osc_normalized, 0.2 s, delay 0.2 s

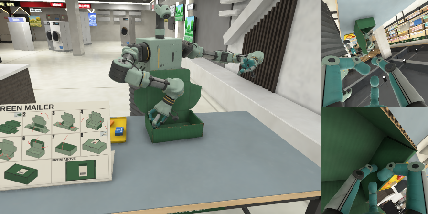R 396 -326 47, -20 -46 -86, -34 -79 50, 7, tips 0 0 147, 16 6 109, -16 6 109. L 460 331 273, 14 -96 -23, 97 18 -16, 9, tips 0 0 147, 16 -10 108, -17 -9 108. Base. Camera 1152 -874 553, -72 57 -39, 61 79 2

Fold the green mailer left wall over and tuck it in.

[-0.007, 0.003, -0.005, 0.000, 0.000, 0.000, 0.86, 0.000, 0.000, 0.000, 0.010, 0.022, -0.006, -0.006, 0.018, -0.005, -0.010, 0.005, 0.004, 0.000, 0.000, 0.000, 0.87, 0.000, 0.000, 0.000, 0.000, 0.000, 0.000, 0.000, 0.000, 0.000, 0.002, -0.001, -0.001]
